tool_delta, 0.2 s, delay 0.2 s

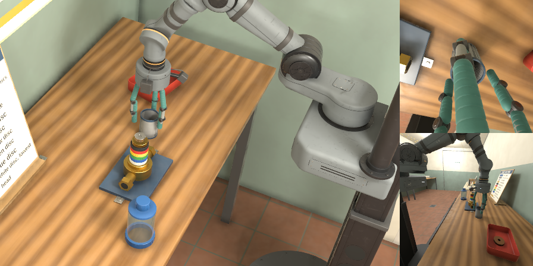R 3 1328 1531, 1 100 0, -72 0 70, 76. Camera 1394, 8 67 74, 99 -12 0

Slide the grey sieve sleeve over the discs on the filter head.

R500499500500500500477
